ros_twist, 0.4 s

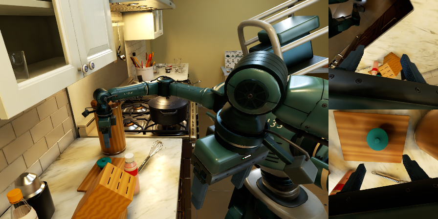R 499 -478 1074, 3 -1 -100, -27 -96 0, 80. L 404 194 1290, 2 -26 -97, 100 8 0, 79. Base. Camera 596 434 1565, -36 -85 -38, -91 41 -6

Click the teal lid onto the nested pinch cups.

finished: true
